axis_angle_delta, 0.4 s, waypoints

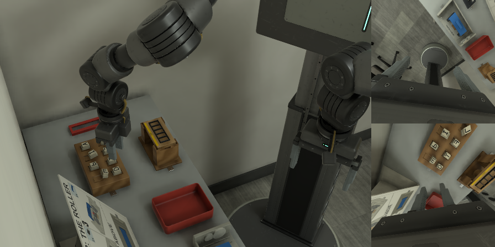R 444 -409 961, 0 0 -100, -97 -23 0, 33. L 371 113 1120, 0 0 -100, 0 -100 0, 110. Base. Camera 1111 213 1905, -62 -38 -68, -53 85 2

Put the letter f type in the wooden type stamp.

right position: -5.8 -8.1 -6.2; rotation: 0.00 0.00 -1.00 35.0
left position: 0.0 0.0 0.0
base: 0.0 0.0 0.0
